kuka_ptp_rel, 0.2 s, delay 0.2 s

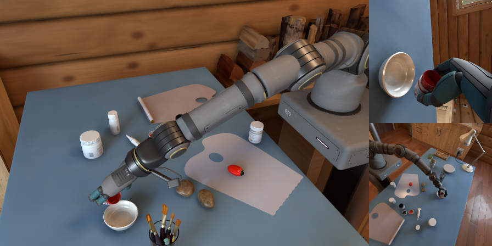R joints -26 76 -32 48 4 13 -8, 739 82 814, 30 -47 -83, 90 42 8, 31, tips 13 15 104, 18 59 105, 4 59 105. Torso joints 530. Camera 714 580 1346, -25 -78 -57, -95 31 0

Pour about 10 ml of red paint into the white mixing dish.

PTP_REL {A1 -4.29, A2 3.52, A3 -7.47, A4 1.96, A5 0.47, A6 -3.78, A7 3.36}
GRIP(16.1)
